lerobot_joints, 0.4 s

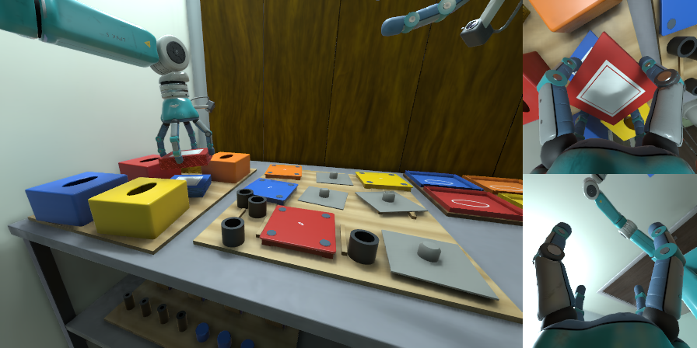R joints 75 64 -56 108 -12 31 24, 450 -49 372, 1 100 0, -99 1 10, 126, tips 0 -70 123, 70 0 123, 0 70 123, -70 0 123. L joints 89 54 -86 60 -73 81 -52, 599 324 115, 1 -10 -100, 27 -96 9, 102, tips 0 58 124, 56 0 124, 0 -57 124, -56 0 124. Torso joints 383. Base. Head 14 18. Camera 168 23 219, 92 24 -31, 25 -97 0
{"right_j1.pos": 75.2, "right_j2.pos": 64.0, "right_j3.pos": -55.5, "right_j4.pos": 107.7, "right_j5.pos": -11.7, "right_j6.pos": 31.1, "right_j7.pos": 24.0, "right_grip.pos": 100, "right_thumb_x.pos": 0.0, "right_thumb_y.pos": -70.0, "right_thumb_z.pos": 122.9, "right_index_x.pos": 70.0, "right_index_y.pos": 0.0, "right_index_z.pos": 123.1, "right_middle_x.pos": 0.0, "right_middle_y.pos": 70.0, "right_middle_z.pos": 123.1, "right_ring_x.pos": -70.0, "right_ring_y.pos": 0.0, "right_ring_z.pos": 123.1, "left_j1.pos": 89.5, "left_j2.pos": 53.8, "left_j3.pos": -85.8, "left_j4.pos": 59.9, "left_j5.pos": -72.7, "left_j6.pos": 81.2, "left_j7.pos": -51.7, "left_grip.pos": 81, "left_thumb_x.pos": 0.0, "left_thumb_y.pos": 57.8, "left_thumb_z.pos": 124.4, "left_index_x.pos": 55.8, "left_index_y.pos": 0.0, "left_index_z.pos": 124.5, "left_middle_x.pos": 0.0, "left_middle_y.pos": -57.4, "left_middle_z.pos": 124.2, "left_ring_x.pos": -56.4, "left_ring_y.pos": 0.0, "left_ring_z.pos": 124.5, "t1.pos": 383.4, "forward.pos": 0.0, "left.pos": 0.0, "turn_left.pos": 0.0, "pan.pos": 14.5, "tilt.pos": 17.8}

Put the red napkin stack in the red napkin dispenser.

{"right_j1.pos": 75.2, "right_j2.pos": 64.0, "right_j3.pos": -55.5, "right_j4.pos": 107.7, "right_j5.pos": -11.7, "right_j6.pos": 31.1, "right_j7.pos": 24.0, "right_grip.pos": 100, "right_thumb_x.pos": 0.0, "right_thumb_y.pos": -69.9, "right_thumb_z.pos": 123.0, "right_index_x.pos": 70.2, "right_index_y.pos": 0.0, "right_index_z.pos": 123.3, "right_middle_x.pos": 0.0, "right_middle_y.pos": 70.2, "right_middle_z.pos": 123.3, "right_ring_x.pos": -70.2, "right_ring_y.pos": 0.0, "right_ring_z.pos": 123.3, "left_j1.pos": 89.8, "left_j2.pos": 59.9, "left_j3.pos": -79.5, "left_j4.pos": 70.4, "left_j5.pos": -59.7, "left_j6.pos": 78.6, "left_j7.pos": -52.0, "left_grip.pos": 69, "left_thumb_x.pos": 0.0, "left_thumb_y.pos": 49.9, "left_thumb_z.pos": 125.1, "left_index_x.pos": 41.7, "left_index_y.pos": 0.0, "left_index_z.pos": 124.8, "left_middle_x.pos": 0.0, "left_middle_y.pos": -42.3, "left_middle_z.pos": 125.1, "left_ring_x.pos": -42.4, "left_ring_y.pos": 0.0, "left_ring_z.pos": 125.2, "t1.pos": 383.2, "forward.pos": 0.0, "left.pos": 0.0, "turn_left.pos": 0.0, "pan.pos": 14.5, "tilt.pos": 17.8}
